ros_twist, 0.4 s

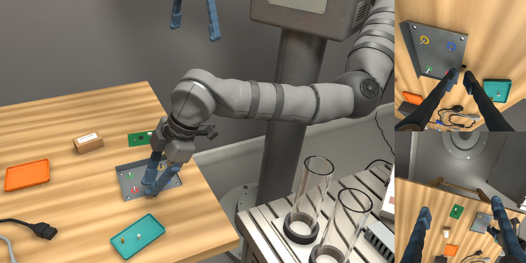R 397 -125 283, 0 0 -100, 0 100 0, 124. L 693 8 35, 31 -29 -90, 44 89 -13, 14. Camera 1004 431 561, -60 -54 -59, -67 75 0

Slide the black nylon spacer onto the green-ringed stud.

right_twist: {linear: {x: 0.000, y: 0.000, z: 0.000}, angular: {x: 0.00, y: 0.00, z: 0.00}}
right_gripper: {position: 0.124}
left_twist: {linear: {x: -0.001, y: -0.004, z: -0.029}, angular: {x: -0.10, y: 0.05, z: 0.00}}
left_gripper: {position: 0.026}
